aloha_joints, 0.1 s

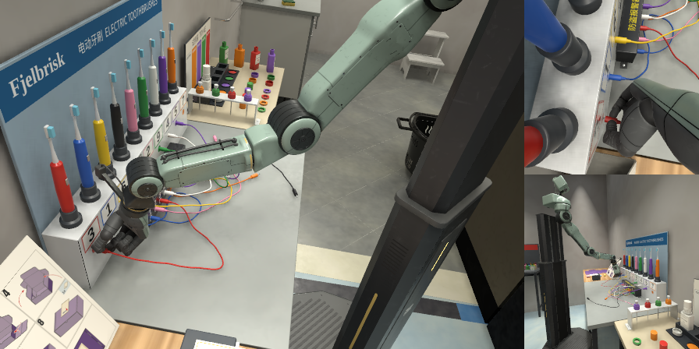R joints -68 32 49 -8 -64 146, 356 637 93, 1 75 -66, 35 -62 -70, 0, tips 22 42 128, 25 66 131, 8 54 77, -13 51 68. Torso joints 825. Base. Camera -313 816 844, 55 -58 -60, -66 -75 11
[-1.194, 0.559, 0.856, -0.134, -1.126, 2.551, 0.00, 0.022, 0.042, 0.128, 0.025, 0.066, 0.131, 0.008, 0.054, 0.077, -0.013, 0.051, 0.068, 0.825, 0.000, 0.000, 0.000]

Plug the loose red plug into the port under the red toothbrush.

[-1.188, 0.599, 0.780, -0.142, -1.088, 2.570, 0.00, 0.028, 0.070, 0.112, 0.031, 0.041, 0.112, 0.008, 0.054, 0.076, -0.013, 0.051, 0.067, 0.824, 0.000, 0.000, 0.000]
